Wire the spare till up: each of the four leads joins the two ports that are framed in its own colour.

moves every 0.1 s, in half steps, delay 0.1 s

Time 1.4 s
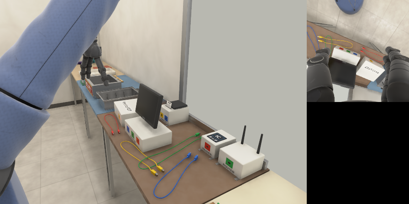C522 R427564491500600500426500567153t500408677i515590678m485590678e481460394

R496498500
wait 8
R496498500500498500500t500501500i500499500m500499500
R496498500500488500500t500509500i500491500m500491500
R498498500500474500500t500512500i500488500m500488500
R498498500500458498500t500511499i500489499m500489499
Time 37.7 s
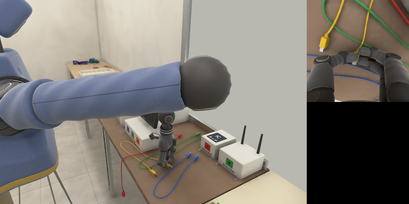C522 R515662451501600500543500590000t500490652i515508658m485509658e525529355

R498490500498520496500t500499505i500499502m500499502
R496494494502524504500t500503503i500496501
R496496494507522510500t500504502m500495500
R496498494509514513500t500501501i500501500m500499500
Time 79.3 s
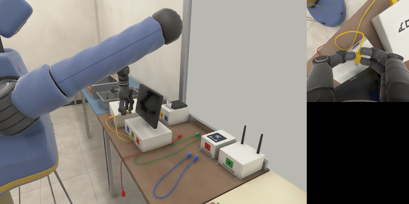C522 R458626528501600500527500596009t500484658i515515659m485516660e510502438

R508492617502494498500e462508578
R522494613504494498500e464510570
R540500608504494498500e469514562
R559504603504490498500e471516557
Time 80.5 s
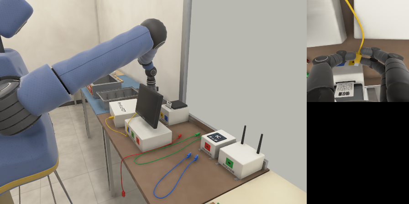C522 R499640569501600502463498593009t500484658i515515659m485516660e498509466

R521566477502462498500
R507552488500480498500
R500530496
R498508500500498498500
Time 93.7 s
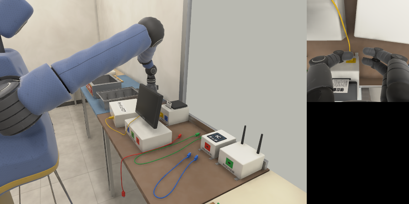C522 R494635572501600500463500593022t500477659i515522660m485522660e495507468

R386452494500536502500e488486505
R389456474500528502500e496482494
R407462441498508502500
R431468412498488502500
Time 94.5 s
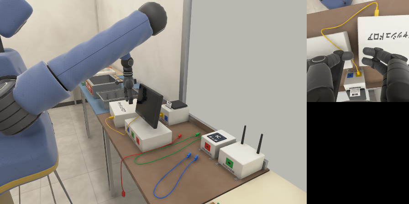C522 R461620549501600501470499595022t500477659i515522660m485522660e498494453

R508526378496438500500e539492414
R512546390498442502500e538508426
R512566421498456502500e534526456
R508574454498474502500
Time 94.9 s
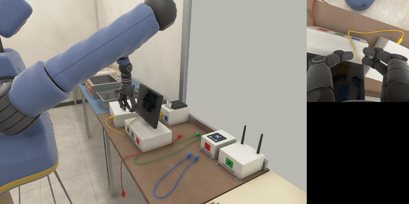C522 R463624524501600501433500574022t500477659i515522660m485522660e505490435

R503564482498488500500
R502546496
R498532502
R498524504t500504500i500496500m500496500
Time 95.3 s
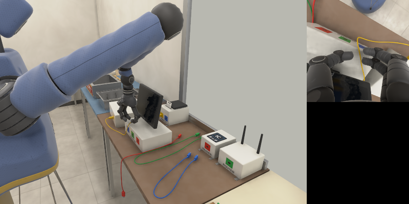C522 R464638518500600500424500565022t500477659i515522660m485522660e510498435

R491516516500506500500t500505500i500495500m500495500e497514522
R484504529500512500500i500495500m500495500
R478498539500516500500t500503500i500495500m500495500
R478498543500516500500t500503500
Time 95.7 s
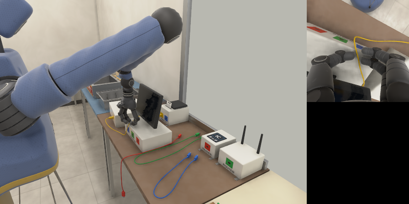C522 R463642521500600500427500568014t500481659i515517660m485517660e509501439

R478498543500516500500t500499500i500499500m500499500
R476498543500516500500t500501499i500498499m500498499
R476498543500518498500t500503498i500497499m500496499e484508541
R478498541500518498500t500505497i500496498m500496498e482506539
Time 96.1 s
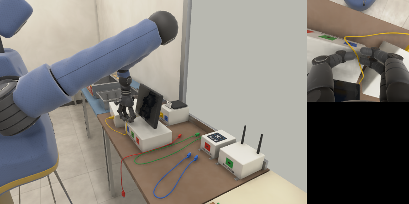C522 R459642530500600500436500577010t500482659i515514660m485514660e507503447

R480496537500516500500t500504498m500496498
R482496529500514500500i500498499
R489490515t500499500i500501500m500501500
R494486506t500495502i500506502m500506502
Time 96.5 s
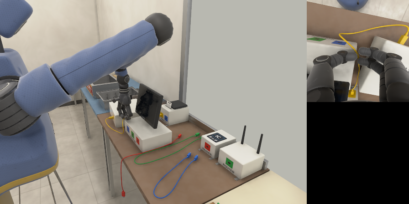C522 R455642538500600500446500584001t500487656i515511658m485510658e503505455

R496484500t500492502i500508502m500509502
R496482498i500507501m500508501
R492476494t500496501
R488470491i500502500m500502500
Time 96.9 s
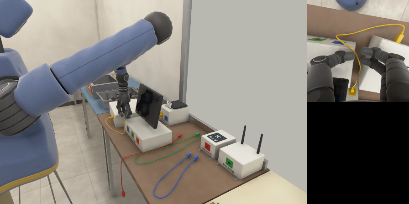C522 R454639538500600500446500584015t500480658i515518660m485517660e503503454

R487468489e499480486
R489472489e499480486
R494482494
R496492498
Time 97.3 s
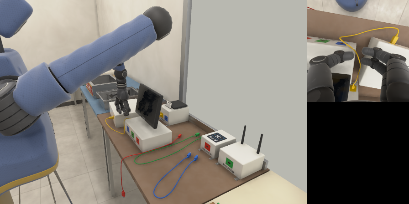C522 R452633536500600500446500584018t500479659i515519660m485519660e502499452

R498498500
hold
R498500500500498500500
R498502496500482500500
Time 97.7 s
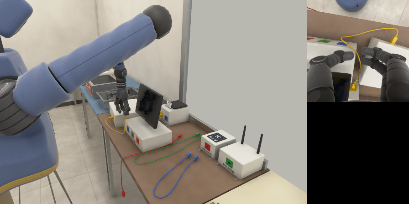C522 R452632536500600500446500584018t500479659i515519660m485519660e502498451

R500504492500462500500
R505508488500440500500e498488492
R505510486500426500500e494484494
R505514488500426500500e496490498
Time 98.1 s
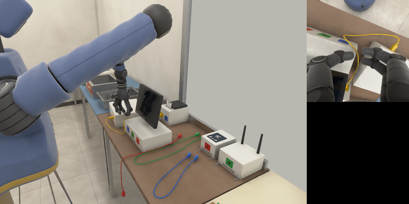C522 R453634534500600500426500568018t500479659i515519660m485519660e502497450

R505522490500436500500e500500500
R502532494500458500500
R498536498500478500500t500505500i500496500m500496500
R484522503t500506500i500495500m500495500
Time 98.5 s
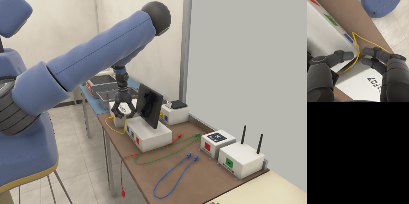C522 R454639532500600500404500528018t500479659i515519660m485519660e501496451

R470508506
R460502506500502498500t500504500i500495500m500495500
R458504504t500503500i500495500m500495500
R458512496500508500500t500503500i500495500m500495500e493512522
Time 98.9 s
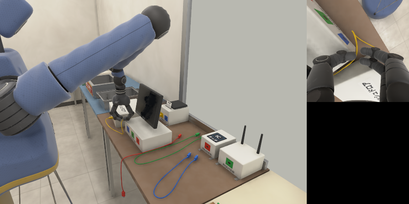C522 R450642533500600500403500525007t500485659i515514660m485514660e500498455

R459520486500512500500t500504500i500495500m500495500e499516516
R461524480500512500500t500504500i500495500m500495500e501522516
R465520480500512500500t500495500i500506500m500506500e503520512
R479506489500510500500t500490500i500512500m500512500
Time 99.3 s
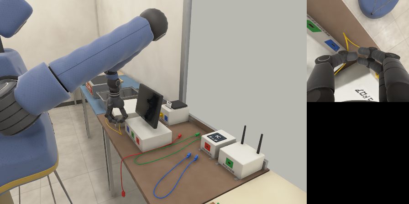C522 R441646530500600500405500532000t500489659i515508660m485508660e499501459

R490492493500508500500i500511500m500511500
R498478494500506500500
R500470492500508500500
R505460488500508500500
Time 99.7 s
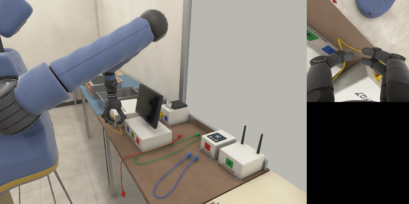C522 R439646528500600500408500538017t500480659i515519660m485519660e499501459

R507452484500510500500
R509450484500510500500e504470462
R507458486500508500500e502474468
R502474494e501486482
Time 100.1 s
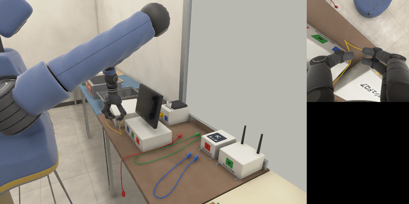C522 R441638525500600501410500544018t500479659i515519660m485519660e500495452

R498490498498502500500e504498494
Re504504500
hold
hold
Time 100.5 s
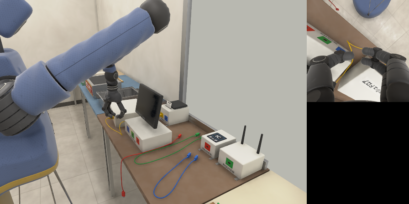C522 R441633524500600500411500546018t500479659i515519660m485519660e500493450

R498498500500500500500
R507498490
R523500473
R547500452500498500500e529496439
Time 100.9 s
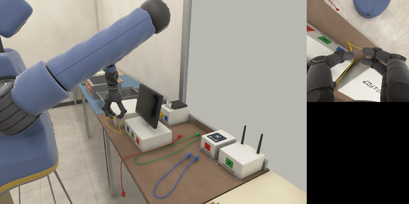C522 R442633523500600500411500546018t500479659i515519660m485519660e501493449

R570498430500496500500e537494414
R582496418498496498500e541496398
R585498412498496498500e540500392
R587500414498496496500e534500392
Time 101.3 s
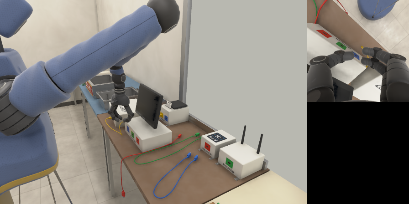C522 R456634509500600500410500544018t500479659i515519660m485519660e508492431

R589500417498496496500e528500391
R589502417496496496500e526504393
R591500417496496496500e520504395
R592502421e513506399
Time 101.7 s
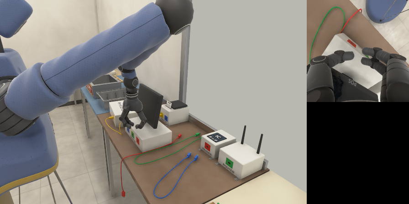C522 R475634491502600499409502541018t500479659i515519660m485519660e514492408

R596504425498498494500
R600508431496498494500
R603510437496500494500e517536415
R607514448496504494500e522554421
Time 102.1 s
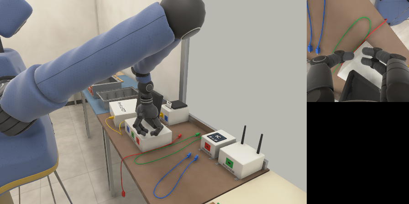C522 R497636475504600498408505540018t500479659i515519660m485519660e517494386

R611518454496510494500
R614524466496514494500
R615528480498520494500
R611538490498524494500e514534503
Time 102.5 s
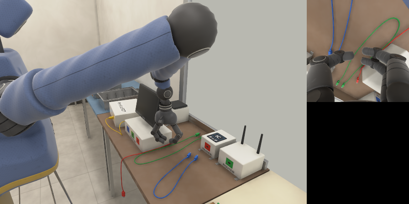C522 R521640464507600496411508545018t500479659i515519660m485519660e520504372

R604550498498524496500
R582554508498518496500
R547554515500510496500e525566517
R517538515500504496500e522562507
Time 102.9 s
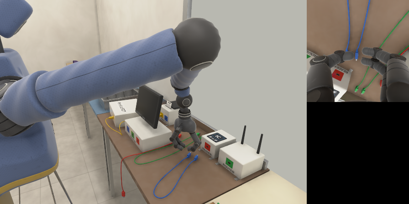C522 R542650463507600494419509558018t500479659i515519660m485519660e524512374

R502516508
R498500504
hold
hold
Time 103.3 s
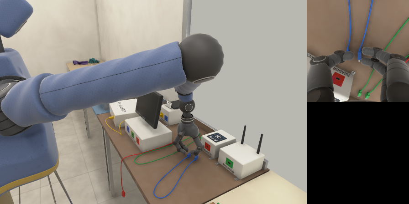C522 R545656464508599494420510560018t500479659i515519660m485519660e526519375

hold
hold
hold
R499506512500498500500
R503516522500494500500
